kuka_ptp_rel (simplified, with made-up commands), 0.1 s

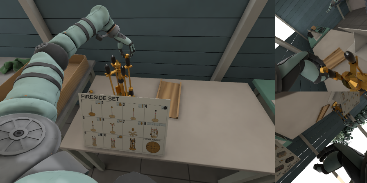R joints -19 65 9 113 -20 13 -14, 460 -438 317, 97 -26 -2, 26 96 -5, 16, tips 13 25 105, 20 54 105, 6 53 105. L joints 66 67 -46 51 144 -99 -38, 567 417 335, 0 -1 -100, -44 90 -1, 17, tips 14 -24 104, 20 -53 105, 4 -53 105. Torso joints 290. Base. Head 32 44. Camera 102 44 701, 56 38 -74, 53 -85 -4

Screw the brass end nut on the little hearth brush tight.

R: GRIP(15.7)
L: PTP_REL {A1 0.78, A2 -0.87, A3 -0.01, A4 -1.93, A5 0.77, A6 -2.21, A7 -1.01}
L: GRIP(18.6)
L: SET_thumb({thumb_x 0.5, thumb_y 0.9, thumb_z 0.1})
L: SET_index({index_x 0.0, index_y -1.3, index_z 0.0})
L: SET_middle({middle_x 0.0, middle_y -1.7, middle_z 0.0})
